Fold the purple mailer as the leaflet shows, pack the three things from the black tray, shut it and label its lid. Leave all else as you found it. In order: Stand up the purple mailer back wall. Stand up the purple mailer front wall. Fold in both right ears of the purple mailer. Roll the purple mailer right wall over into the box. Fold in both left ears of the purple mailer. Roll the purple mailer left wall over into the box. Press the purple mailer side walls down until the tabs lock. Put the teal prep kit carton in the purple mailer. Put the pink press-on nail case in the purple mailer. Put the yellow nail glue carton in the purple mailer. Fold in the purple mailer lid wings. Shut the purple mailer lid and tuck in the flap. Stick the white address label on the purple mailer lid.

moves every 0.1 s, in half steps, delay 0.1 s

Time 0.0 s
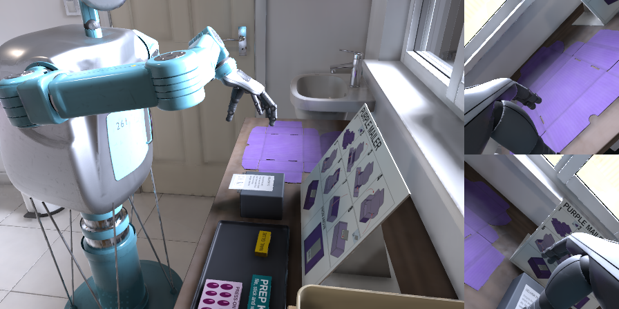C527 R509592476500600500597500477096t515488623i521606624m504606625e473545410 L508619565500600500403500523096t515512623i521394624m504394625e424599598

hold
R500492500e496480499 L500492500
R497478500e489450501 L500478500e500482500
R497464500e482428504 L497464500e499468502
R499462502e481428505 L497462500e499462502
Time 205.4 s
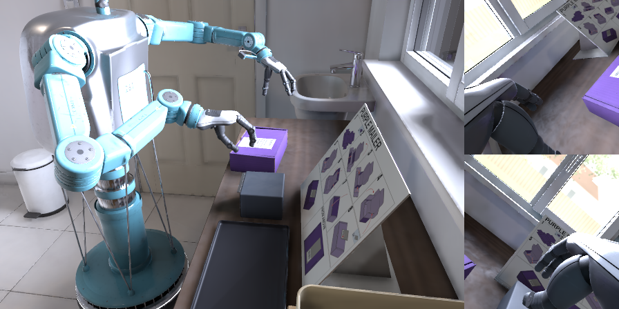C527 R503608471551586500585450483036t515522625i521572626m504572626e417589414 L539608581503597477419516557096t515509624i521398625m504398625e461560649

hold
hold
hold
hold
hold
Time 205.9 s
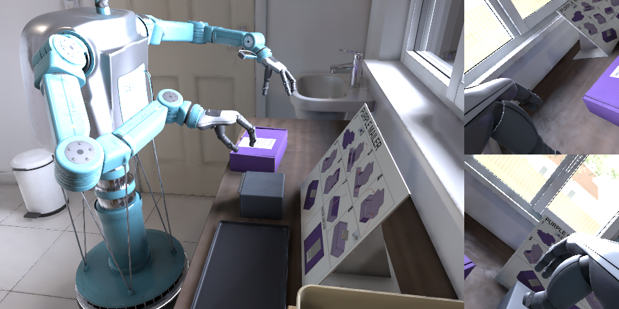C527 R503608471551586500585450483036t515522625i521572626m504572626e417589414 L539608581503597477419516557096t515509624i521398625m504398625e460560649

done
